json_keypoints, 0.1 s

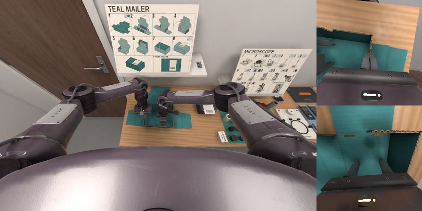R 429 -32 15, 0 1 -100, -100 1 0, 59. L 425 102 50, -31 0 -95, 1 100 0, 2. Base. Head 0 60. Camera 120 1 773, 50 0 -87, 0 -100 0
{"right": {"points": [429.1, -33.1, 134.8, 468.9, -32.8, 14.9, 390.0, -31.8, 14.7]}, "left": {"points": [462.6, 102.2, 163.8, 425.2, 113.6, 49.8, 425.0, 91.4, 49.8]}, "base": [0.0, 0.0, 0.000], "head": [-0.002, 1.046]}

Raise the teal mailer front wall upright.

{"right": {"points": [425.4, -34.0, 126.1, 465.2, -33.5, 6.1, 385.2, -32.9, 6.2]}, "left": {"points": [458.6, 101.2, 153.9, 422.8, 111.0, 39.3, 422.7, 91.0, 39.4]}, "head": [-0.003, 1.046]}
